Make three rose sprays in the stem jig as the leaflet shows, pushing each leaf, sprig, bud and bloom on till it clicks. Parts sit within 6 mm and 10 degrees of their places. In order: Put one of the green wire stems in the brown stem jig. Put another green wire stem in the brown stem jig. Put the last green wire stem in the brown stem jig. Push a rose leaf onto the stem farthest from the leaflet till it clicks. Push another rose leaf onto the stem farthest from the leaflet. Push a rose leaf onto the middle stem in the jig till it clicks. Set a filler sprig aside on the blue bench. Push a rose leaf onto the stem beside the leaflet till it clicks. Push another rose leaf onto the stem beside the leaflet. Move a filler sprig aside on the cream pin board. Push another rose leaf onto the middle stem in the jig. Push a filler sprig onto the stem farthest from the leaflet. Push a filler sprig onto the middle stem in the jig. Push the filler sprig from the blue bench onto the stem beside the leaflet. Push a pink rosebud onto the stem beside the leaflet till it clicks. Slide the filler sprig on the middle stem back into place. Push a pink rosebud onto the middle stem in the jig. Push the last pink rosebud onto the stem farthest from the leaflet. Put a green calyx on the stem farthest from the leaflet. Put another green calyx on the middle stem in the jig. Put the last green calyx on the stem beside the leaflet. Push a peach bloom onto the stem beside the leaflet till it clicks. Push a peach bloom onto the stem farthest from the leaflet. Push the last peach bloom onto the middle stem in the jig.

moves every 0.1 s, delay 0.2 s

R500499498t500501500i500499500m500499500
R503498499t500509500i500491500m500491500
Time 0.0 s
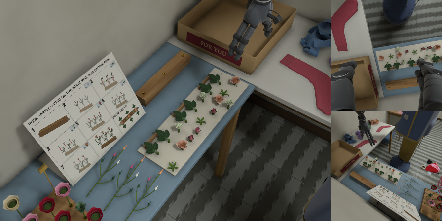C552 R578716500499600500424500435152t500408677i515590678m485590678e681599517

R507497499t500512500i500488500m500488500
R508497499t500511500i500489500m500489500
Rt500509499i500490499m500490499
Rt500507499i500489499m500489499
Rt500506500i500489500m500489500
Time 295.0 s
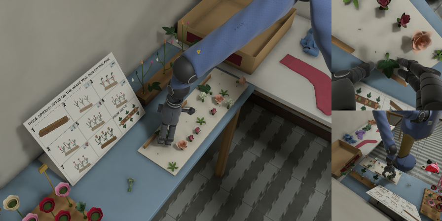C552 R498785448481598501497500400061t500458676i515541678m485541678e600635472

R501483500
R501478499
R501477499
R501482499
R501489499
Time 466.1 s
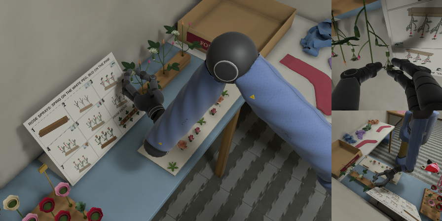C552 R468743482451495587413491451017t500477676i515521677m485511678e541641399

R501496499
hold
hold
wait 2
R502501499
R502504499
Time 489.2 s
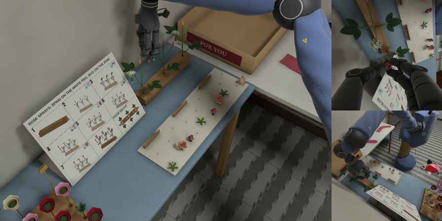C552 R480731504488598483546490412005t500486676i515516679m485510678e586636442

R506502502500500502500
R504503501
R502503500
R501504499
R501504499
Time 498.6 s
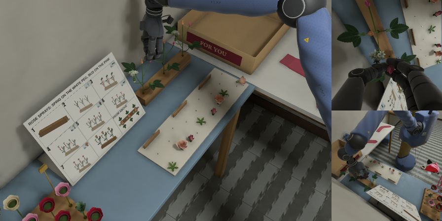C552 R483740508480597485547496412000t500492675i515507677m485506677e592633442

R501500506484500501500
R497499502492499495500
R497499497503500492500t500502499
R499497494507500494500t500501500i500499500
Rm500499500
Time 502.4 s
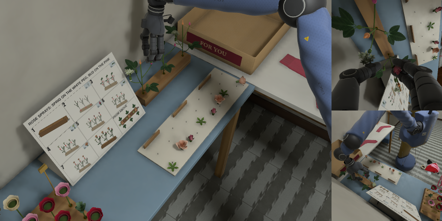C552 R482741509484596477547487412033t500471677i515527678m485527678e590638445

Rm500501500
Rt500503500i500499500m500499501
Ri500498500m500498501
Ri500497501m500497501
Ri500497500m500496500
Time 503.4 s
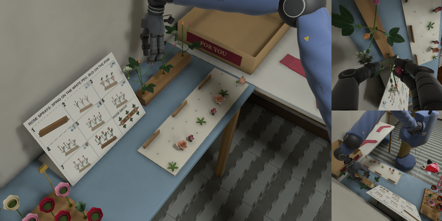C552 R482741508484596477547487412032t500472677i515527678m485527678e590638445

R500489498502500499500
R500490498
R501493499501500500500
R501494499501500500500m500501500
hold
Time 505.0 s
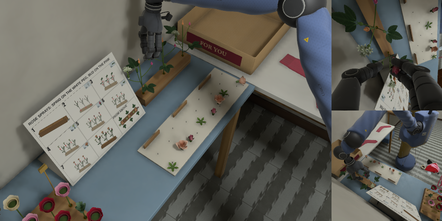C552 R480737506485597480546489412016t500480677i515518678m485518678e588635441

Rt500505500i500494500m500495500
R502498499t500505500i500494500m500495500
Rt500505500i500494500m500495500
Rt500505500i500495500m500495500
Rt500501500i500498499m500499500
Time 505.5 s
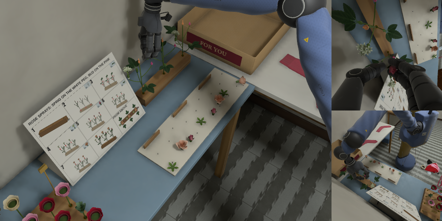C552 R480736506485597480546489412000t500488677i515510679m485510678e588635441

Rt500504498i500496498m500497498
Rt500504498i500496498m500497498
Ri500496499m500497499
hold
hold
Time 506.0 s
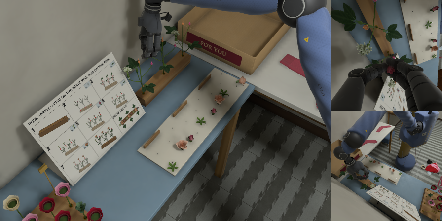C552 R480736506485597480546489412000t500492675i515506677m485507677e588635441

hold
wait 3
R501497499
R501496499
R501495499
R502495499
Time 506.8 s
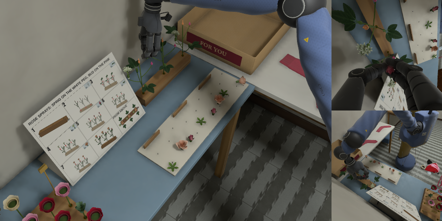C552 R480736506485597480546489412000t500492675i515505677m485506677e588635441

hold
hold
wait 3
R501499499
R501500499
R501501499
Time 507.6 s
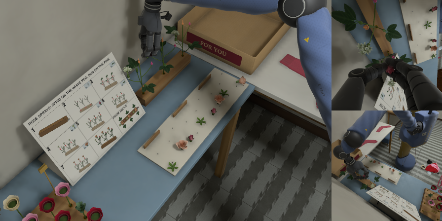C552 R480736506485597480546489412000t500492675i515505677m485506677e588634441

R502501499
R502500499
hold
hold
R502497498502505497500
R503496496505511494500
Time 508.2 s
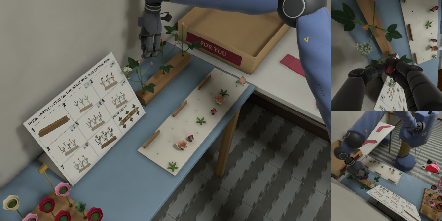C552 R480737506485597480546489412000t500492675i515505677m485506677e588635441

R503493493508519490500
R504492492509525487500
R503493493509522489500
R502496495506515492500
R503497498503508495500
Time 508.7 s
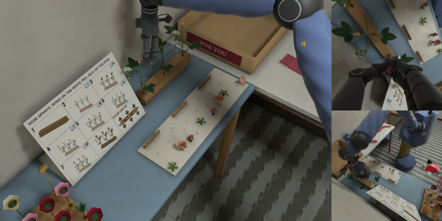C552 R482735504496600494517495402000t500492675i515505677m485506677e579629429

hold
hold
hold
hold
hold
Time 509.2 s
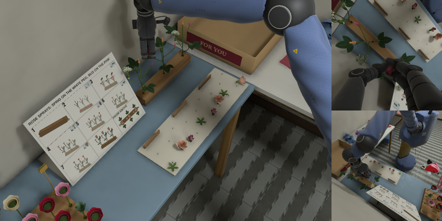C552 R482734504501600498507498400000t500492675i515505677m485506677e576629426

hold
R502498498500496500500
R502498496500490500500
R503497494500482501500
R504497493500476501500
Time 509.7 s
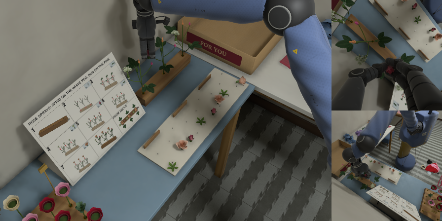C552 R482734503502600498514498401000t500492675i515505677m485506677e576628425

R504497492500472501500
R503497491499471501500
R504497491499471500500
R504498492500473500500
R503498493500479501500
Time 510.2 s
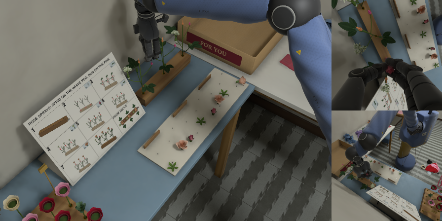C552 R483734500501600498555498416000t500492675i515505677m485506677e576624420

R503497495499486501500
R502497498499493501500
hold
R501499499
hold
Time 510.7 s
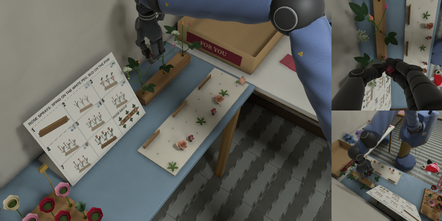C552 R484733497501600498576498435000t500492675i515505677m485506677e577622418

R502498499
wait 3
R501499501
R501500503
R501501507
R501501509
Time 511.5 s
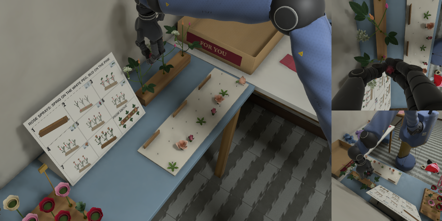C552 R484734498501600498576498435000t500492675i515505677m485506677e577623418

R501501510
R501502508501500500500
R501503505
R501503502
R501502501
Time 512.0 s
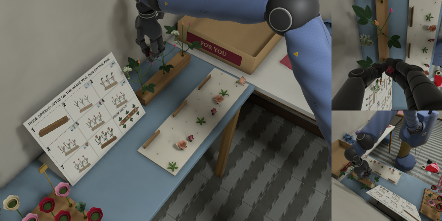C552 R483736502501600498576498435000t500492675i515505677m485506677e575625421

R501501500
hold
R502499499
hold
hold
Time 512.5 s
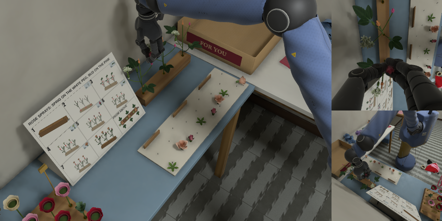C552 R483737503501600499576498435000t500492675i515505677m485506677e574626421

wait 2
R501499499
R501500499
R501500499
R501500499
R501501499
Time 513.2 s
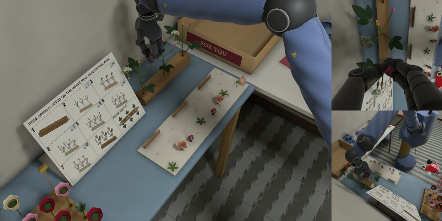C552 R483738503501600499576498435000t500492675i515505677m485506677e574626421

R501501500
R501500500
R502499499
R502499499
hold
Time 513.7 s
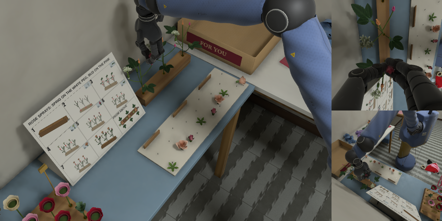C552 R483739503501600498576498435000t500492675i515505677m485506677e574626422

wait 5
R501499499
R501500499
R501501499
hold
R502499499
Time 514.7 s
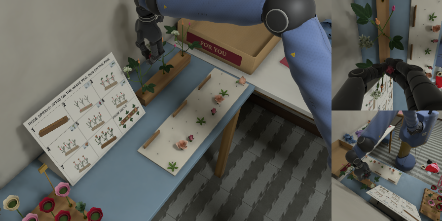C552 R483740503501600499576498435000t500492675i515505677m485506677e574627422

hold
hold
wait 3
R501499500
hold
R502500499
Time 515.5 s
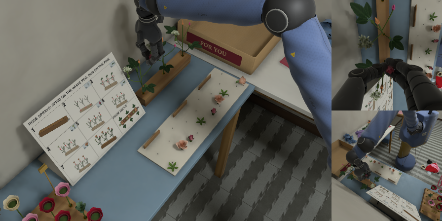C552 R483740503501600499576498435000t500492675i515505677m485506677e574627422

R502499499
hold
hold
hold
hold
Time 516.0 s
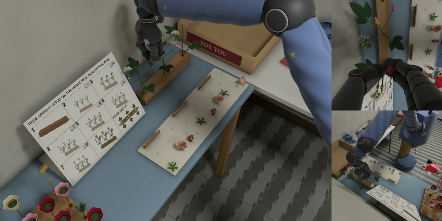C552 R483741503501600499576498435000t500492675i515505677m485506677e574627422

hold
R501498500
hold
R500498501
R500498502
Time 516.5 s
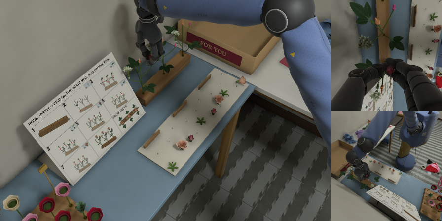C552 R483741503501600499576498435000t500492675i515505677m485506677e574627422

R499498502
R499498502
hold
R501498501
hold
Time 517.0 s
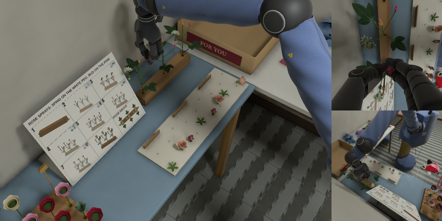C552 R482741505501600498576498435000t500492675i515505677m485506677e573628423

hold
hold
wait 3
R501499499
R501501499
R502502499
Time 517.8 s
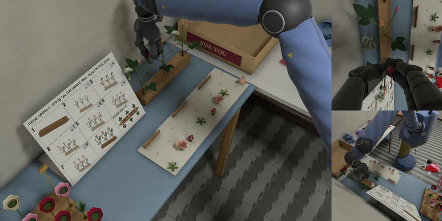C552 R482741505501600499576498435000t500492675i515505677m485506677e573628423

R502502499t500501500i500499500
R502502499
R501502499
R501502499
R501501499t500502499i500498499
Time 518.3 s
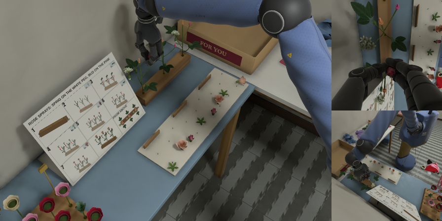C552 R482743505501600499576498435000t500492676i515505678m485506677e573629423

R502501499
hold
hold
Rt500501500i500499500
hold
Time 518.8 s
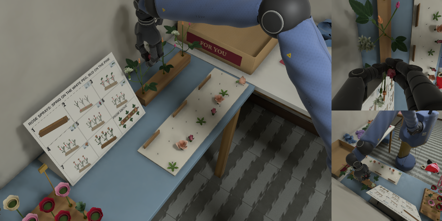C552 R482744505501600499576498435000t500492676i515505678m485506677e573629424

hold
Ri500499499
Rt500500499i500501499m500501500
Rt500492500i500509500m500509501
Rt500482501i500519501m500517501
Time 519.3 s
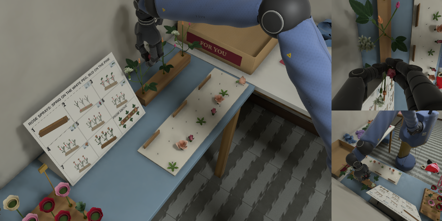C552 R482744505501600499576498435000t500492676i515506678m485507677e573629424

Rt500479501i500522501m500521501
hold
Rt500492500i500509500
Rm500504500
hold
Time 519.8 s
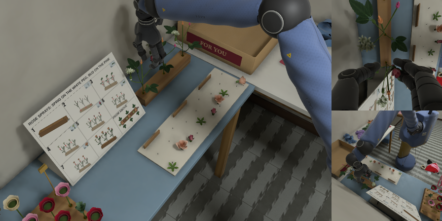C552 R482744505501600499576498435036t500470677i515529678m485528678e573629424

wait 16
R502497498
R504497497
R506497495
R507496494
R507495494499501500500
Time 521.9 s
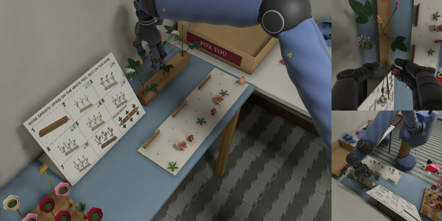C552 R483744504501600499576498435038t500469677i515529678m485530678e574628423

R507494495498502501500
R505492497496505502500
R503490499494508503500
R502488500493511504500
R501488500492512504500
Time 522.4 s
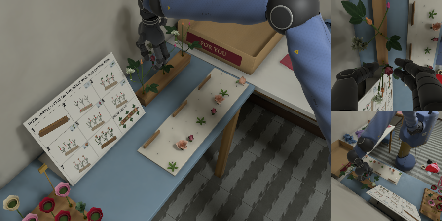C552 R486742502499600494572497431038t500469677i515529678m485530678e579627427

R501487500491512505500
R500488500491511505500
R501490500493509503500
R501493499496506502500
R501496499498503501500
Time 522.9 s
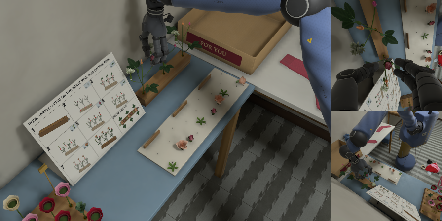C552 R485736502489598481557490418038t500469677i515529678m485530678e590630438

hold
hold
hold
hold
R502499499t500504500i500495500m500495500
Rt500505500
